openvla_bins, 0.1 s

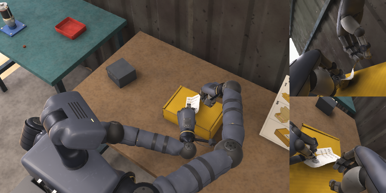R 280 25 1559, 6 59 81, -54 -66 52, 24, tips 15 28 124, 21 66 126, 4 67 126, -13 67 122, -28 69 109. L 209 61 1565, 17 -28 94, 11 96 27, 0, tips 15 -40 122, 23 -47 125, 6 -47 123, -10 -42 56, -22 -42 51. Base. Camera 1370, -9 -63 -77

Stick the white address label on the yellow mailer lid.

127 128 129 128 128 128 63 128 128 128 128 128 128 128 128 128 128 128 128 128 128 128 128 128 128 128 128 128 0 127 136 131 130 123 130 128 125 130 128 128 128 128 128 128 128 128 128
